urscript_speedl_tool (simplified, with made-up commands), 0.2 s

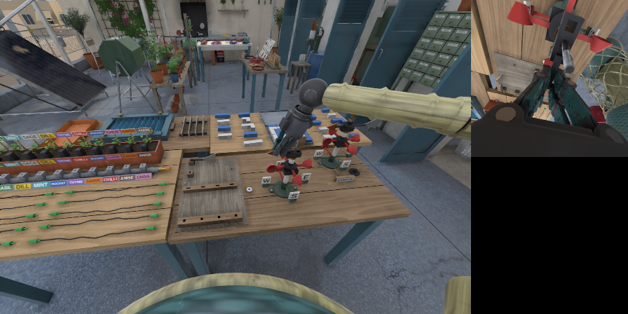R 174 426 520, -29 96 -3, 11 0 -99, 9. Base. Camera 677, 0 66 75, 100 0 0

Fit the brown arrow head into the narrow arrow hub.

speedl(in_tool([0.000, 0.000, 0.000, 0.00, 0.00, 0.00]), a=5)
rq_move(241)
set_base([0.000, 0.000, 0.00])
